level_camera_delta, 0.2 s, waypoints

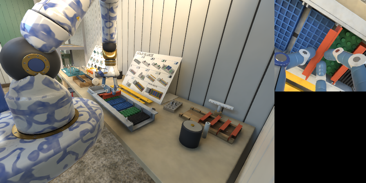R -132 280 663, 5 99 -12, -63 12 76, 16, tips 0 -18 147, 12 9 145, -12 9 145. Base. Camera 348, 2 38 93, 100 -4 0

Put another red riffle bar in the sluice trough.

R500519499500500500486t500506497i498496498m502497499 B500499500
